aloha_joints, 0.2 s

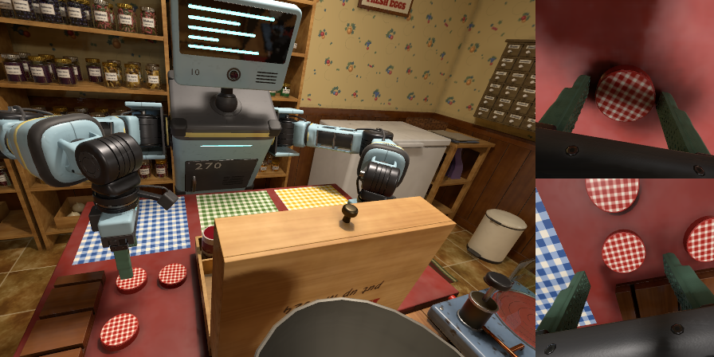R joints 140 47 -96 96 -78 95 -41, 542 -262 77, 0 0 -100, 100 1 0, 76. L joints 132 47 -95 91 -84 91 -45, 566 280 17, 0 -1 -100, 100 1 0, 69. Torso joints 309. Base. Camera 978 -168 468, -83 34 -45, 32 94 11
[2.307, 0.819, -1.665, 1.597, -1.458, 1.584, -0.784, 0.63, 2.443, 0.818, -1.670, 1.676, -1.362, 1.658, -0.719, 0.69, 0.309, 0.000, 0.000, 0.000]

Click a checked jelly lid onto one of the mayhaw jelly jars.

[2.304, 0.820, -1.665, 1.598, -1.460, 1.582, -0.783, 0.63, 2.443, 0.818, -1.670, 1.676, -1.362, 1.658, -0.719, 0.69, 0.309, 0.000, 0.000, 0.000]
